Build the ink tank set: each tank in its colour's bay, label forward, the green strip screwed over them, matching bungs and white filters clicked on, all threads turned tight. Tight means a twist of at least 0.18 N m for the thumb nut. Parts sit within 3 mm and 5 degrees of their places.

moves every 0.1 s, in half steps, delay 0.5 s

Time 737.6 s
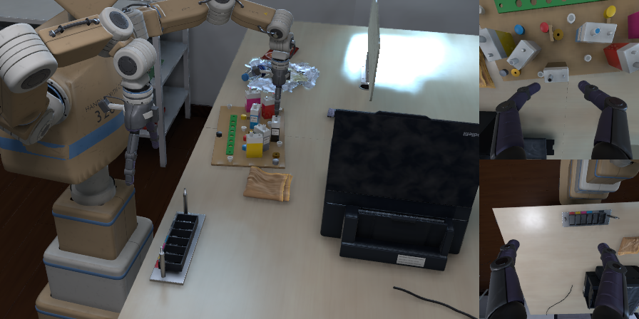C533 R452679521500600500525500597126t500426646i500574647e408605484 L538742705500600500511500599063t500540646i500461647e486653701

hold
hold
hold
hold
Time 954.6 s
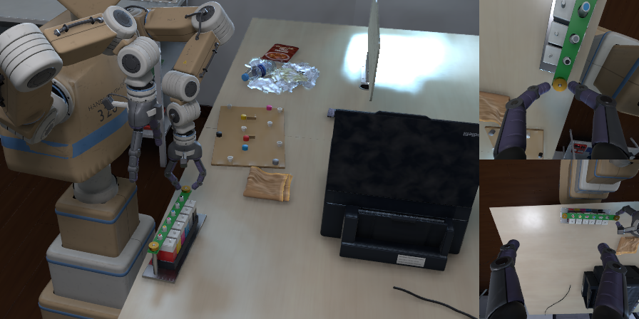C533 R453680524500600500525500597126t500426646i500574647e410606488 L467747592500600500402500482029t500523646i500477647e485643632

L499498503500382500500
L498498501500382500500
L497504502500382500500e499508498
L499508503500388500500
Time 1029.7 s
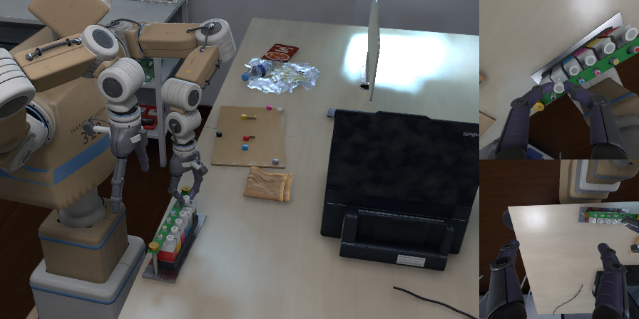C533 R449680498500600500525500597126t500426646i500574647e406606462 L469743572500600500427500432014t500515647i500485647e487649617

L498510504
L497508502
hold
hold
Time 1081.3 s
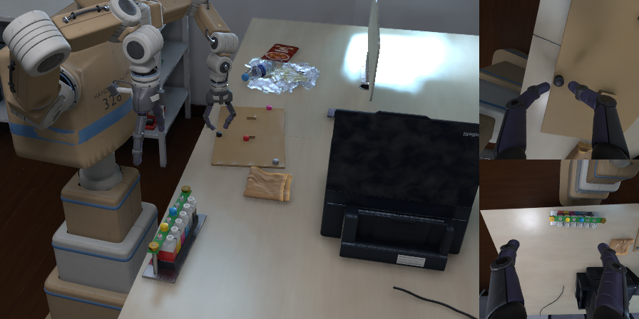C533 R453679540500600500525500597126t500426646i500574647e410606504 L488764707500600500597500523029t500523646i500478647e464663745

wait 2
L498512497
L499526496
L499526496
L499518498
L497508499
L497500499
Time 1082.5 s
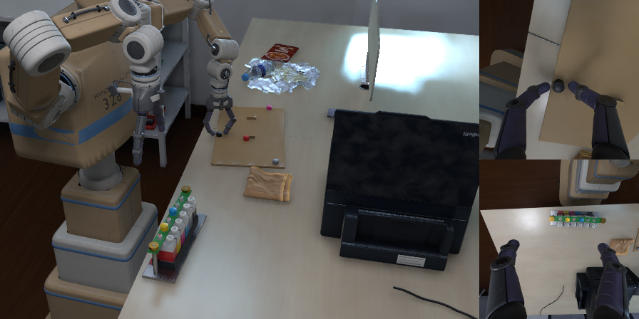C533 R453679540500600500525500597126t500426646i500574647e410606504 L488770707500600500597500523029t500523646i500478647e466665743

L499496498500504500500t500495500
Lt500495500i500506500
L499498498500504500500t500495500i500506500
Lt500498499i500504498
L497496499500504500500t500498498i500506497
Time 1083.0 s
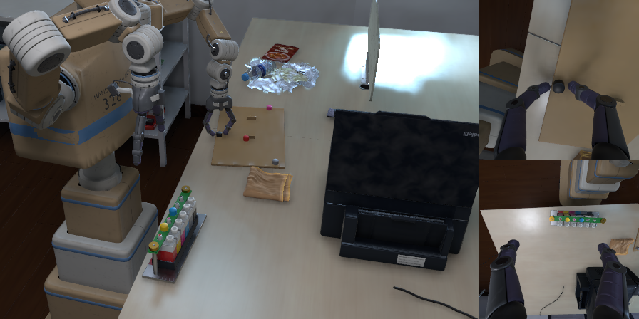C533 R453679540500600500525500597126t500426646i500574647e410606504 L488770707500600500597500523027t500522646i500478647e466665743

L497492495502504499500
L493478478502512499500t500497499i500505498
L491464456500522500500i500504499
L485460429500528500500
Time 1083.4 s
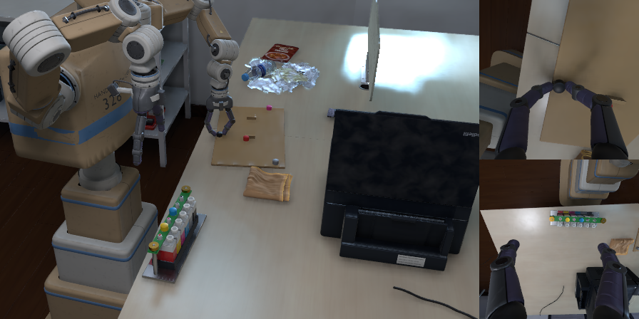C533 R453679540500600500525500597126t500426646i500574647e410606504 L488770707500600500598500520017t500517647i500483648e467665743

L481464405500532500500
L478468393500538500500
L478470393501540502500
L476470394501544502500
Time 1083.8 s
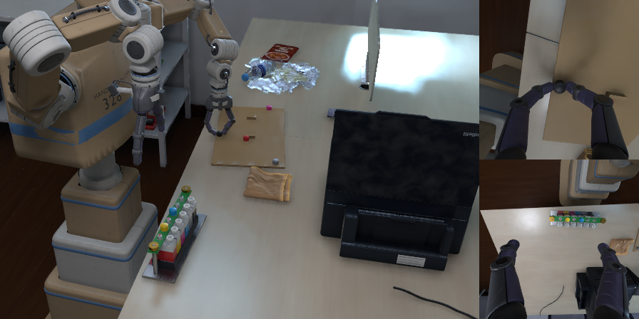C533 R453679540500600500525500597126t500426646i500574647e410606504 L487768705500600500599500515017t500518646i500484646e467665743

L477468395500546500500
L476468394498546501500e552478382
L476470394498546501500
L479470394500546500500
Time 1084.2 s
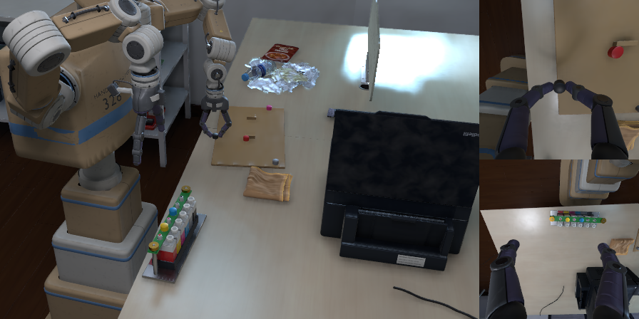C533 R453679540500600500525500597126t500426646i500574647e410606504 L484761687501600500600499492017t500517646i500484647e479663732

L478468393500546500500e516464375
L478468393498546501500e503454379
L478468397498542501500e493464395
L478470397500538500500
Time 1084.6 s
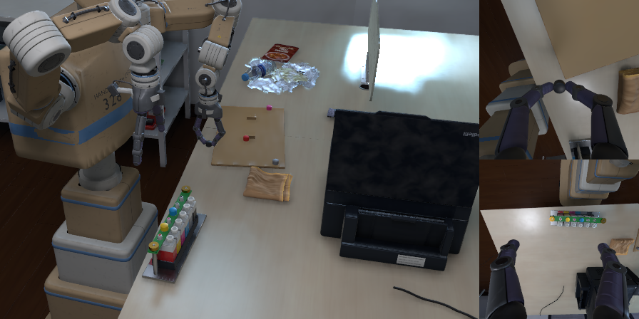C533 R453679540500600500525500597126t500426646i500574647e410606504 L480755664500600500591500460017t500517646i500484647e493660708

L478470397500536500500
L482474417498530501500
L486480438497526499500
L491488468497516499500
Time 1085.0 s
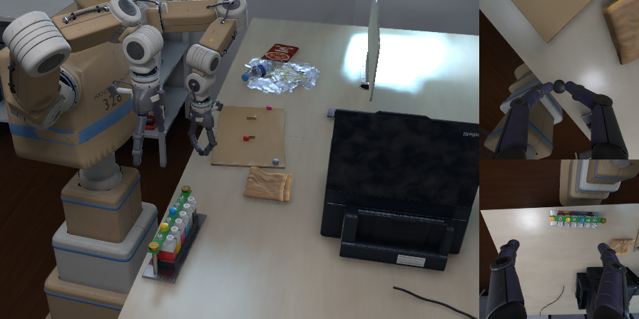C533 R453680540500600500525500597126t500426646i500574647e410606504 L475749641500600500573500431017t500517646i500484647e497653682

L496494491
hold
hold
hold
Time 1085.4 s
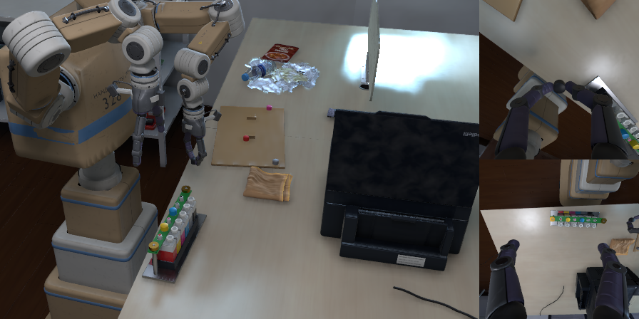C533 R453680539500600500525500597126t500426646i500574647e410606504 L471743620500600501552501415017t500517646i500484647e493649662

hold
L499498503
L501500504
hold
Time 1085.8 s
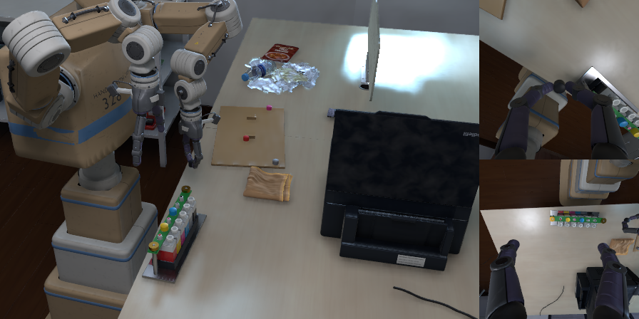C533 R453680540500600500525500597126t500426646i500574647e410606504 L470742616500600500546500411017t500517646i500484647e491648658

hold
hold
L498496504 B500496500
B502485500
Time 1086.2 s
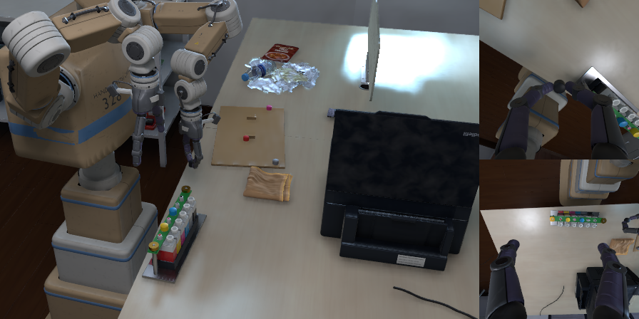C533 R453680539500600500525500597126t500426646i500574647e410606504 L471742616500600500546500411017t500517646i500484647e491648658

B504470501
B505457501
B505448501
B506446501
B506451501
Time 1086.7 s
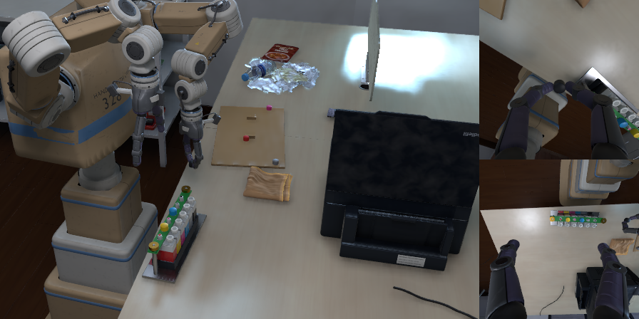C533 R453679539500600500525500597126t500426646i500574647e410606503 L471742616500600500546500411017t500517646i500484647e491648658

B505460501
B503473501
hold
hold
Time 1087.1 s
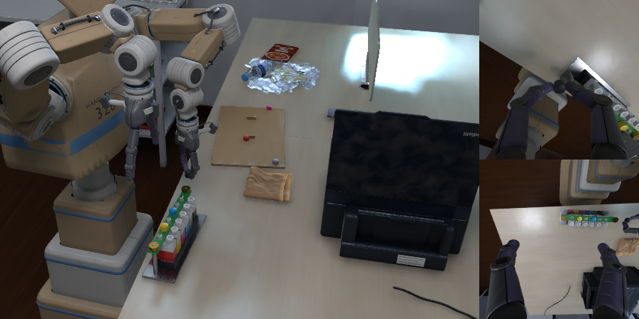C533 R450680522500600500525500597126t500426646i500574647e408606486 L468742599500600500547500411017t500517646i500484647e489648641

hold
hold
hold
L498498497
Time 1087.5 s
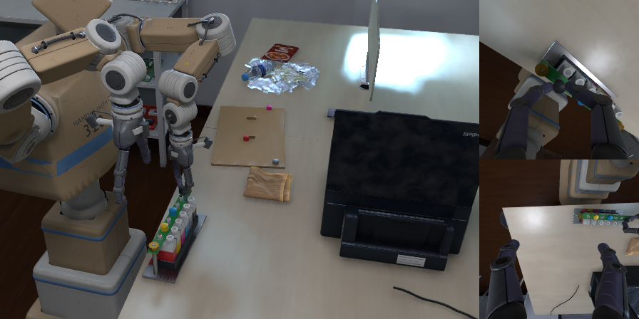C533 R448680505500600501524499597126t500426646i500574647e407606470 L466742582500600500547500412017t500517646i500484647e487648626

hold
hold
hold
hold
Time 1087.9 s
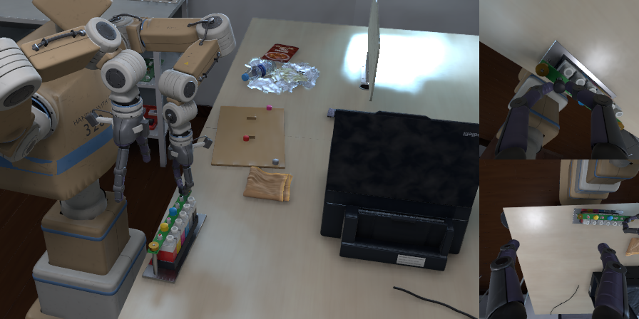C533 R448679506500600500524500597126t500426646i500574647e406606469 L466742583500600500547500412017t500517646i500484647e487648625

hold
hold
hold
L495506503
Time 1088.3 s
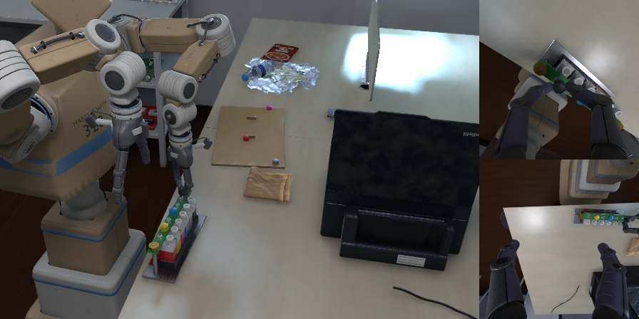C533 R448680505500600500524500597126t500426646i500574647e406606469 L466742582500600500547500412017t500517646i500484647e487648625

L493514504
L495514503
L498512504
L498512504
L499510503
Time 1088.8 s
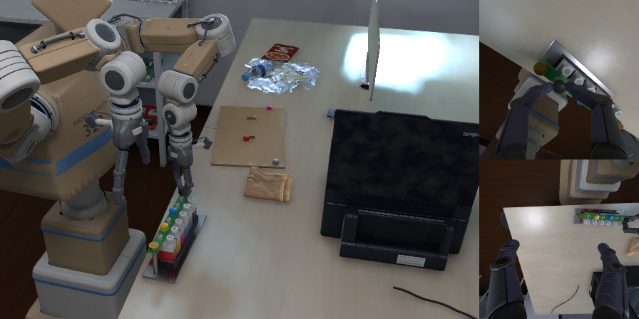C533 R448680505500600500524500597126t500426646i500574647e406606469 L466742582500600500547500412017t500517646i500484647e487648625

L498508501
L497506502
hold
hold
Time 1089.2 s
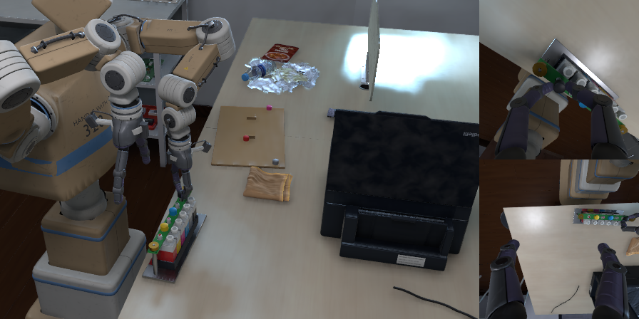C533 R448680505500600500524500597126t500426646i500574647e406606469 L465745582500600500547500412017t500517646i500484647e487651624

hold
L499498503500498500500t500498499i500502499
Lt500499500i500501500
L498498501500498500500t500502500i500498500
